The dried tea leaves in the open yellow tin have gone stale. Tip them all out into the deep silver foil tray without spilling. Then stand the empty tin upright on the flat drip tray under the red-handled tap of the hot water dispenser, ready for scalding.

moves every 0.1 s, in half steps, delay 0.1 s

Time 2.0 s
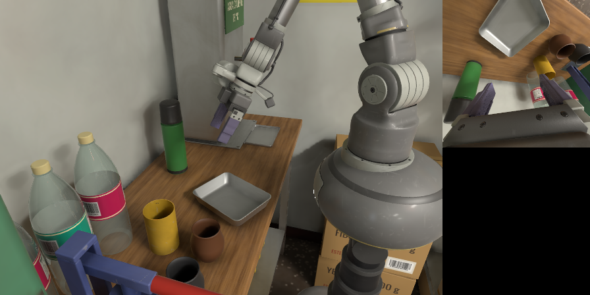C529 R495603445452586487521497402094e572483460

R464514443498492513500
R455528425498492513500
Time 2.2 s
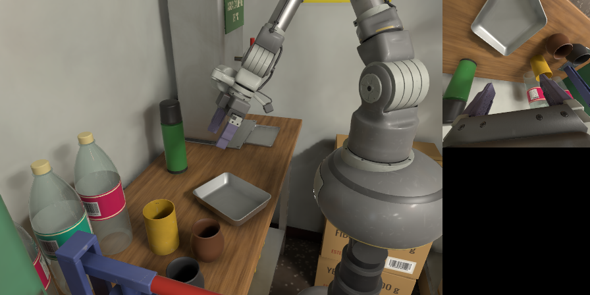C529 R493604441450585485524497403094e573490472

R447542405498492513500
R439552390500492511500e383628556
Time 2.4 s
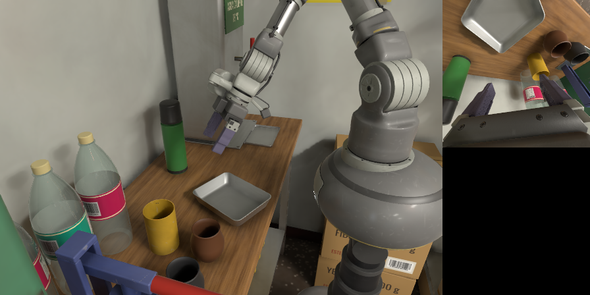C529 R490606436447584484526498403094e570497480

R434558384500492511500e370628530
R432562386498492510500e367626506
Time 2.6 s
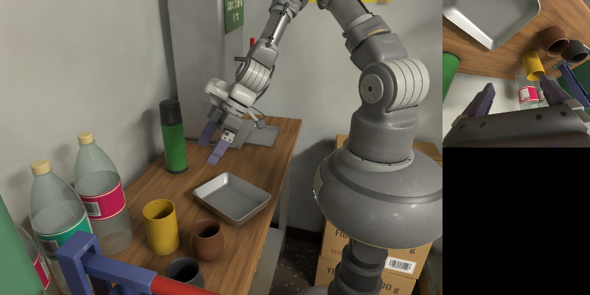C529 R486609428445582482528498404094e562507485

R432568394498492510500e373622489
R435568413500492508500e392608480
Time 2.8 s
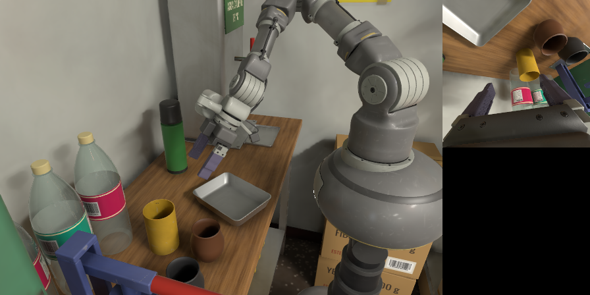C529 R480614419443580481530499405094e551516486

R445564434e415592478
R460546460e444562481
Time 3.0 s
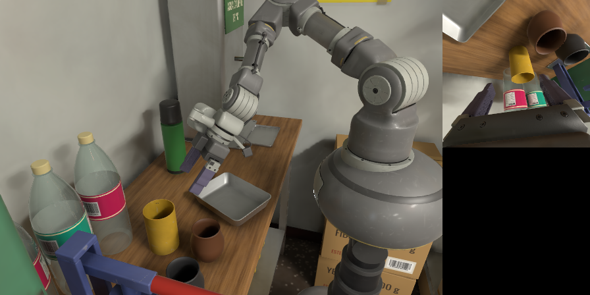C529 R475620411442579479533499405094e542525485

R477530481500498503500
hold
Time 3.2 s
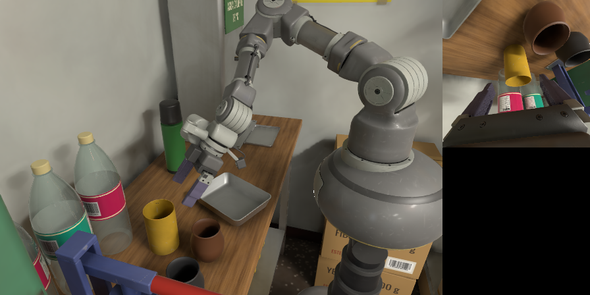C529 R471625406441578479534500406094e535533483

hold
hold
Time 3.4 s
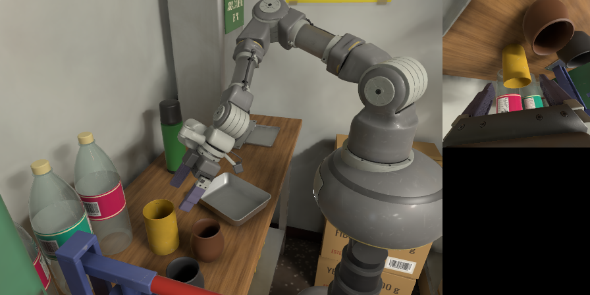C529 R470626406441578479534500406094e535534483

hold
R494510497
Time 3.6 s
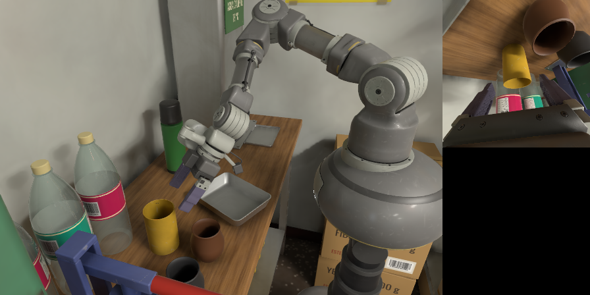C529 R470626406441578479534500406094e535534483

R485520495500498500500
R468540489500496500500
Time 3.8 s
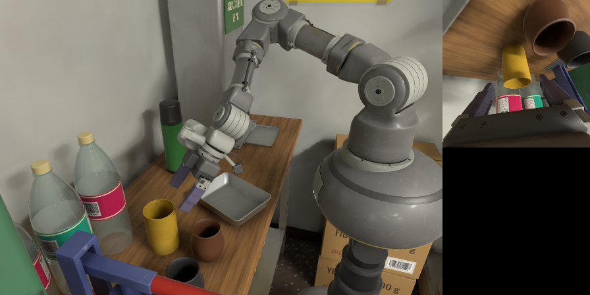C529 R470626406441578479534500406094e535534483

R451558485500494500500
R441572481500494500500e454568474
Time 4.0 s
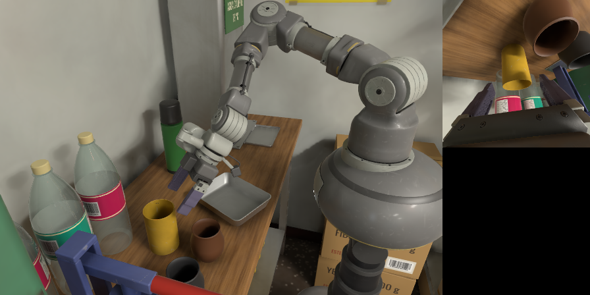C529 R468628405441578478535500406094e533536482

R439580478e454578474
R444572478
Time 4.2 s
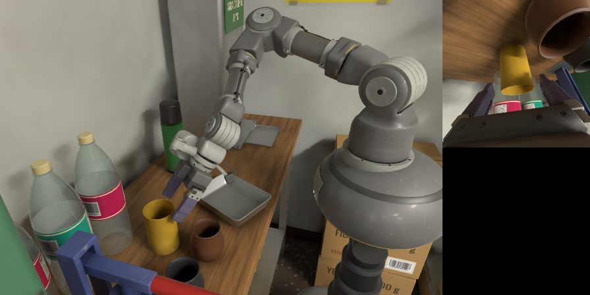C529 R463634404442578477537500407094e529540480

R455562481
R469542487
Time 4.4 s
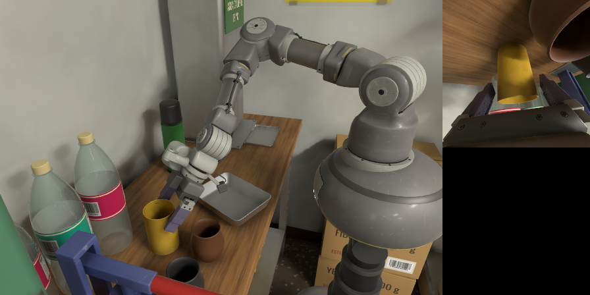C529 R458641402442578476538500407094e524549476

R482526492
hold
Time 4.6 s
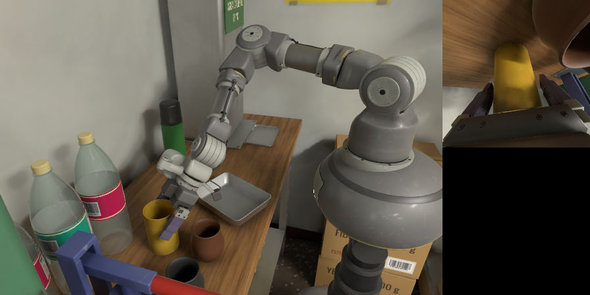C529 R455644401442578476538500407094e524550475

hold
hold
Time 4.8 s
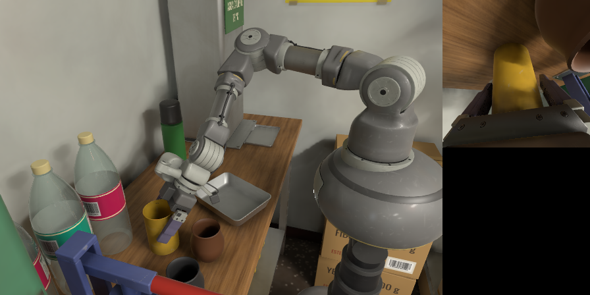C529 R454646400442578476538500407094e523552475

hold
R500498500500500500460
R500498500500500500460
R500500500500500500460
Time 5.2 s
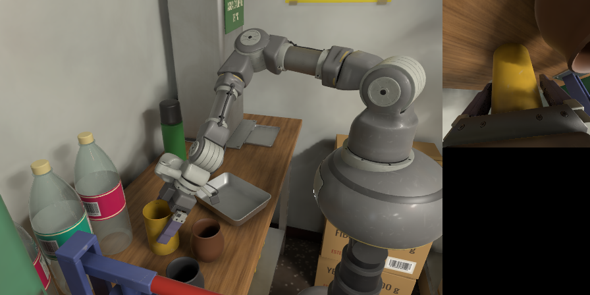C529 R454646400442578476537500407094e523552475

R500500500
hold
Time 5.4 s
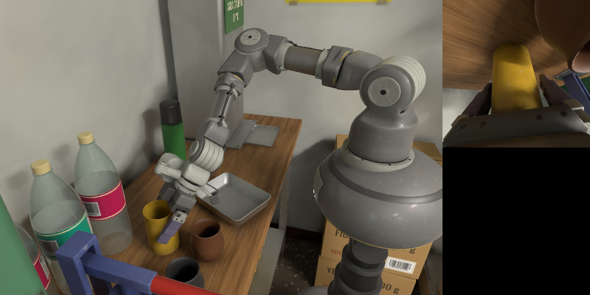C529 R454646400442578477537500407084e523552475

R500500500500500500490
R500498500500500500490
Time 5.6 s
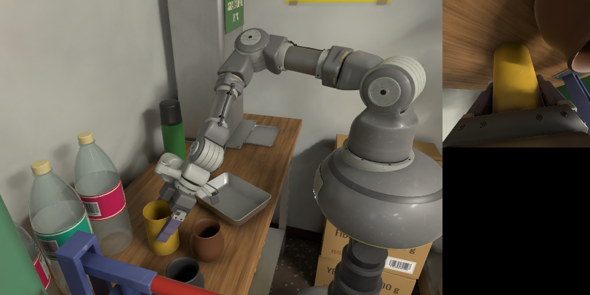C529 R454646400442578476538500407082e523552475

R500484500500500500490
R501464501500502500500e506468500
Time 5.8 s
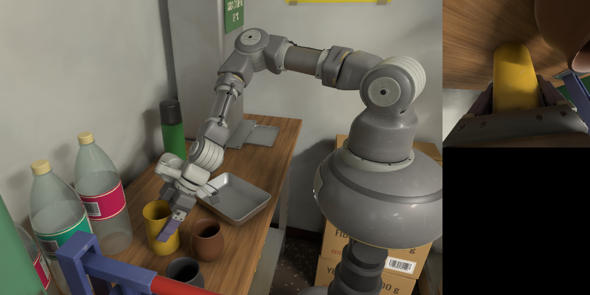C529 R454646400442578476538500407082e523552475

R508430512500508500500e517442506
R518406522497516500500e531422515
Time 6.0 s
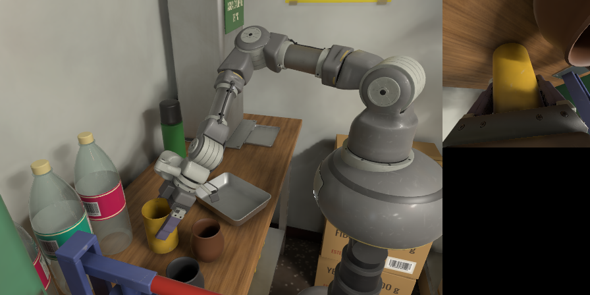C529 R454643400442578476537500407081e523550475

R531408542494528500500e543434531
R542430554492538497500e548460543
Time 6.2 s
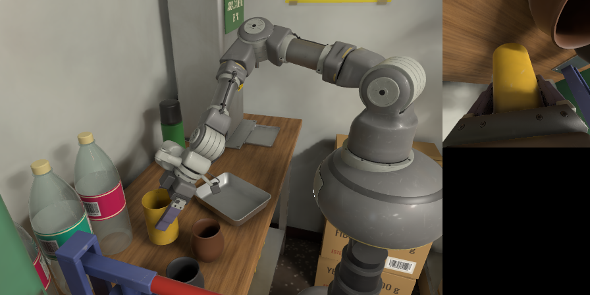C529 R456635402441578478533499406081e525545476

R548460564489544497500e548490549
R548482567487548498500e545512551
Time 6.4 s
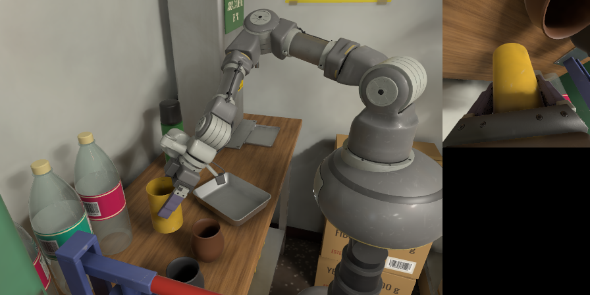C529 R459630407439577483523497403081e528540479

R547494563486550499500
R543498558484550501500
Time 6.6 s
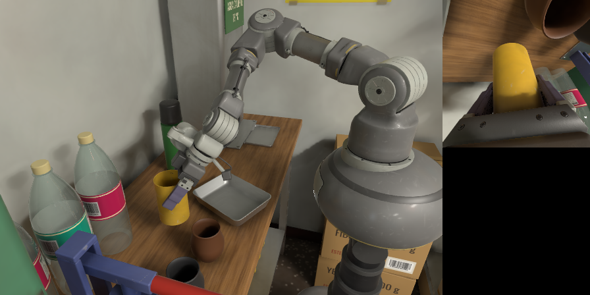C529 R463629412438577488510493401081e532540483

R540500555482548501500
R538500552482548501500e537534540
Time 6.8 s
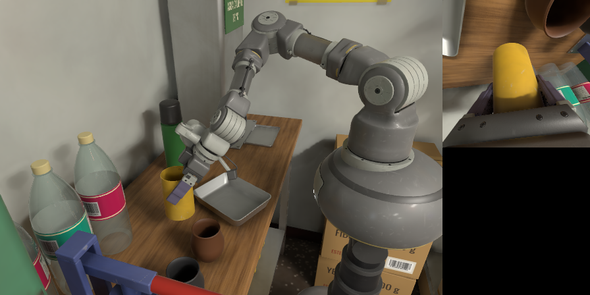C529 R466629417436577494496489401081e535542486

R538498550482548501500e537536540
R538500547482548501500
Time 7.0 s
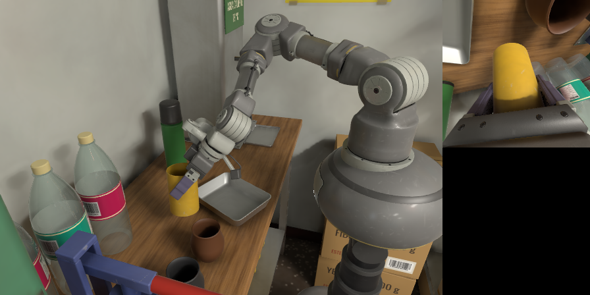C529 R469629421436576498484483403081e538545490

R536500545480548502500
R535500547480548502500
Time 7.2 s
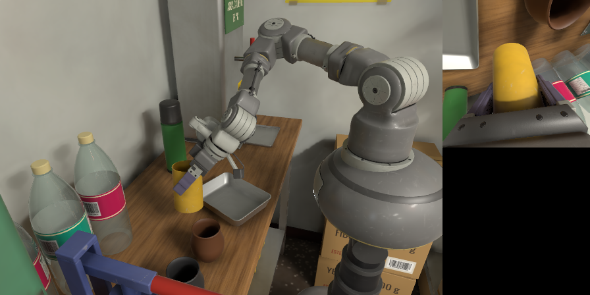C529 R472629424435576502471479407081e541548492

R535498544479548503500e536536530
R534498542480546502500e536536530
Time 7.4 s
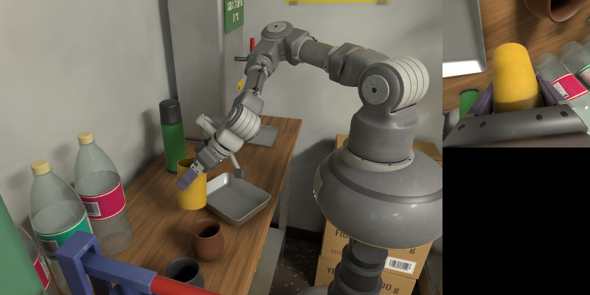C529 R474629428435576506460473412081e543550495

R530500538483540502500
R523500531486534502500
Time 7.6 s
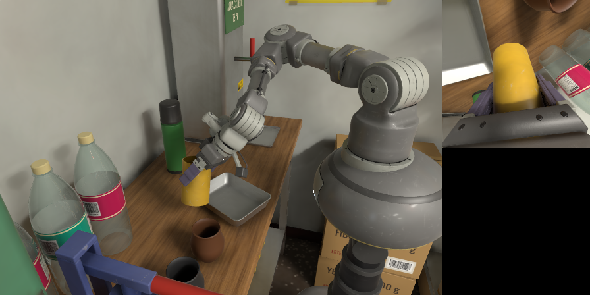C529 R477628431436576510449468420081e546553497

R516500520490522501500
hold
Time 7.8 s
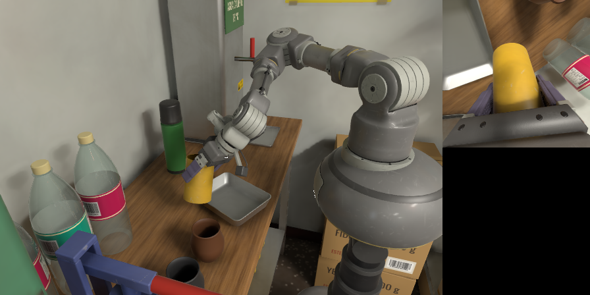C529 R479629434437576513442465426081e548555499

hold
hold
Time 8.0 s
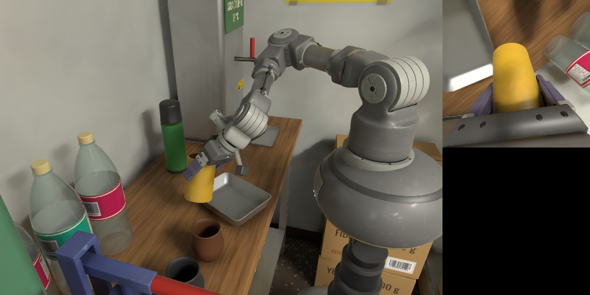C529 R480629435437577514440464429081e549556500

hold
hold
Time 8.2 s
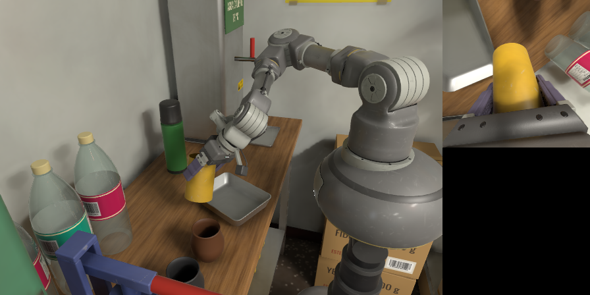C529 R480629435437577514440464429080e549556500

hold
R500498500493508504500
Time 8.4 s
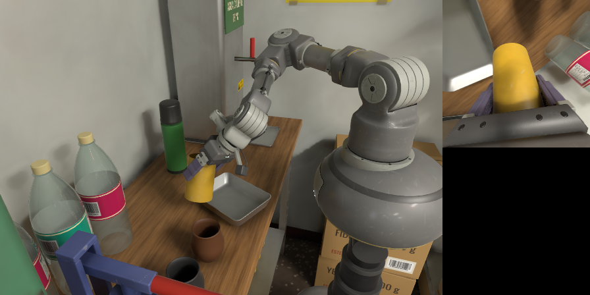C529 R480629435437577514440464429080e549556500

R500498500484520506500
R500500500468540513500
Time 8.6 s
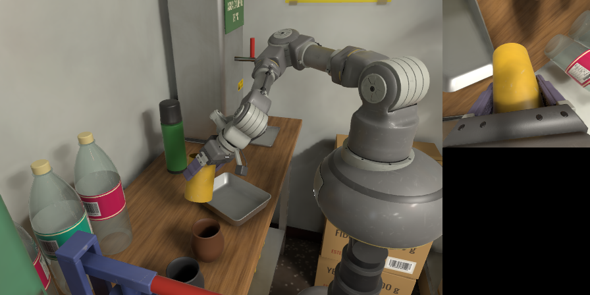C529 R479629435437576514439462430080e550556500

R499504499453556519500e526592514
R499508499441570525500e535626511
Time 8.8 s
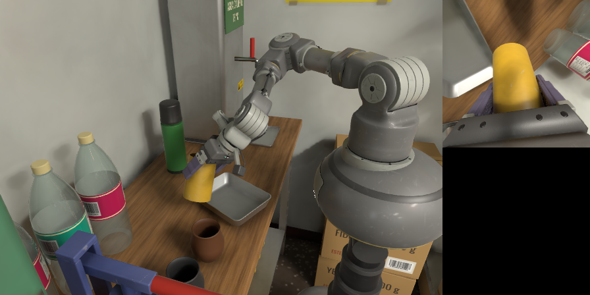C529 R479629435436575514434455440080e550559500

R497514500432576530500e545648505
R497518500429578535500e542626502
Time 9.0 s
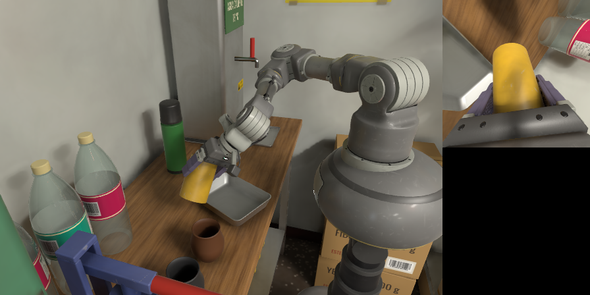C529 R479629435434573514428442463080e553568501

R496520501428576540500e530582497
R497518500428572542500e514536498
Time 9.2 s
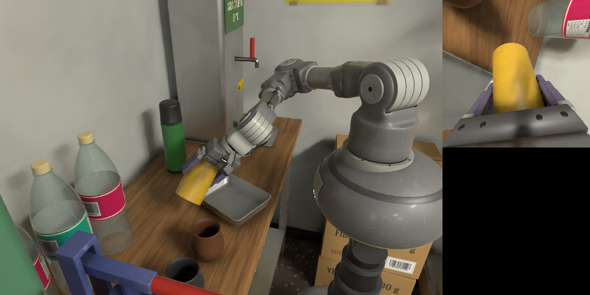C529 R479631435429568516430428498080e557583501

R496512501427568545500e506514500
R497506500430560545500e503504503
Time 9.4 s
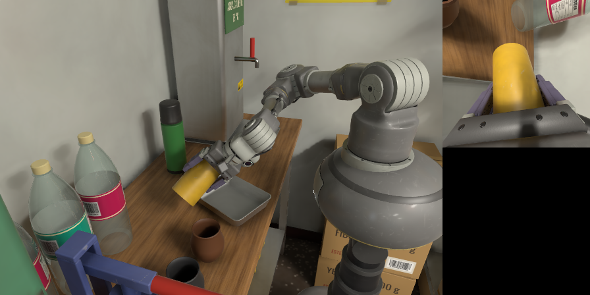C529 R478633435424563517442423525080e558585501

R496498501435550547500e501504499
R497492503442542546500e507510502
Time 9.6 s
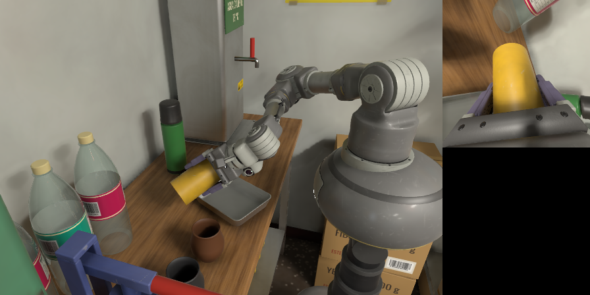C529 R478633435420558518453422542080e558585501

R497486506447534543500e514516501
R498482510455528539500e511508503
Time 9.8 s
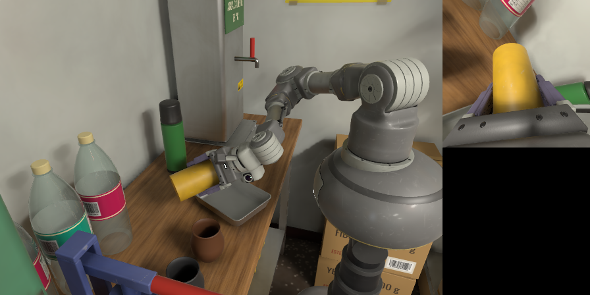C529 R478632436415548519472427562080e559587501

R500478511462522538500e507498505
R500478511466516537500e511502503
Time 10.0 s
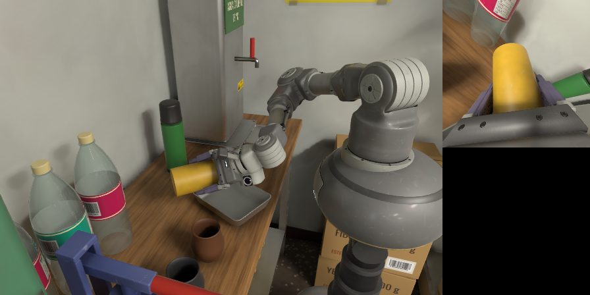C529 R477631436412543520481431570080e560587501

R500476511470514536500e513504505
R502474511472510534500e515506502
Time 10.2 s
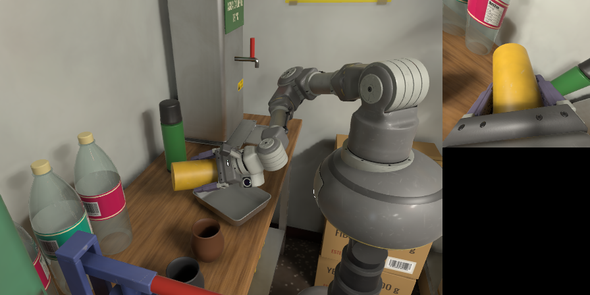C529 R477629437409536520492436577080e560587501

R502472511473510536500e517510503
R505470512475508537500e513508502
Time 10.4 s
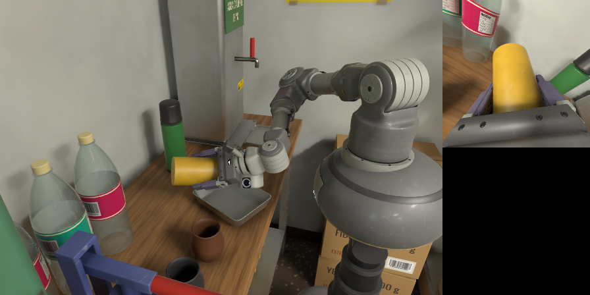C529 R477627438407529520500442581080e561587502

R505466512477506540500e508506500
R508464509480504540500e510510499
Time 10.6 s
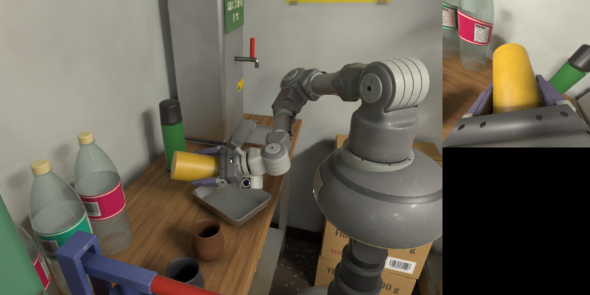C529 R478625439405521521507448585080e563588502

R508462506483502540500e513516499
R510460505484502542500e506514497
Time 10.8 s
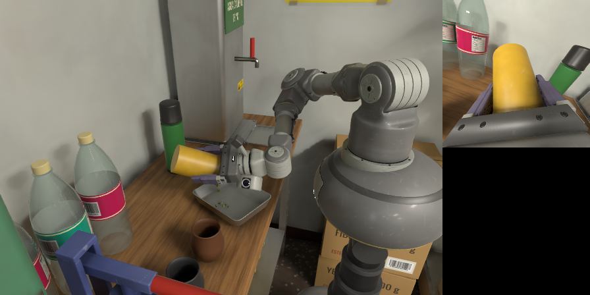C529 R478622440403512521514454588080e563588502

R513460505488500543500e493504495
R511462503494500541500e489504494
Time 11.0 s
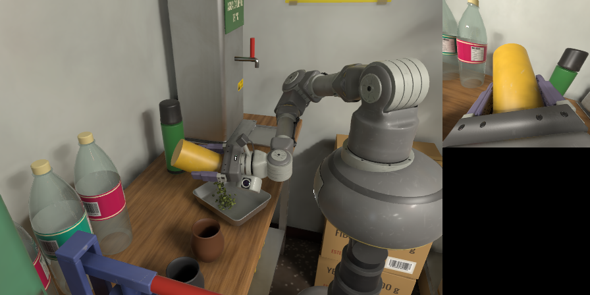C529 R479619440402502521519460590080e564590502

R511470500497500535500e490506495
R507480499499500523500
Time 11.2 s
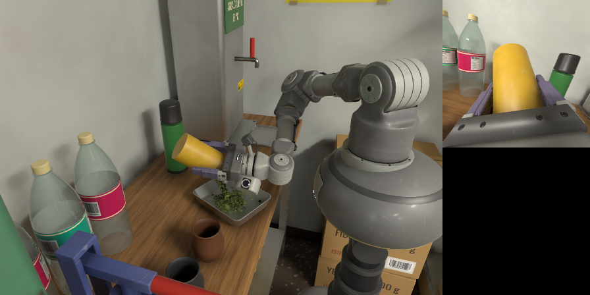C529 R480616441403491521523464590080e563590502

hold
hold
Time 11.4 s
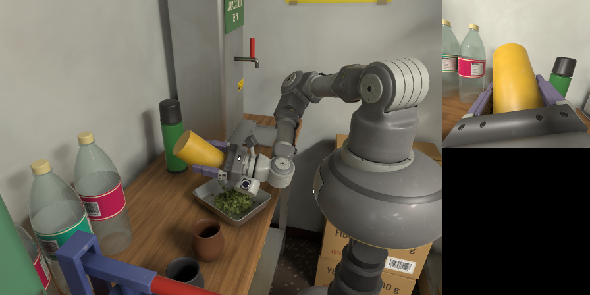C529 R480615440403485521525466591080e563591501

hold
R499500499505498493500
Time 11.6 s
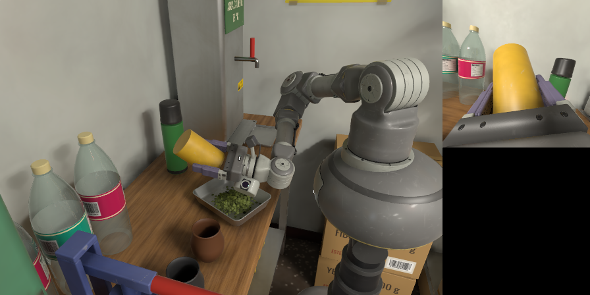C529 R481615440404484521526466591080e563591501

R497502497509498483500
R493506493520496465500
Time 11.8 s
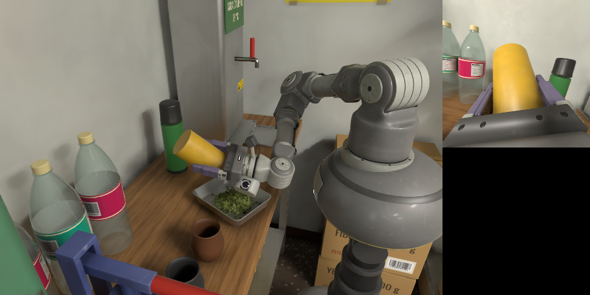C529 R480615440403485521525465590080e563591501

R491510487530494447500
R488514481539490431500
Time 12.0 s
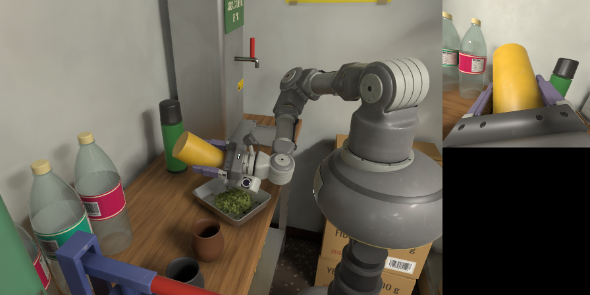C529 R480615440402493519521458589080e562588502

R489518480547488418500
R492522480550484413500
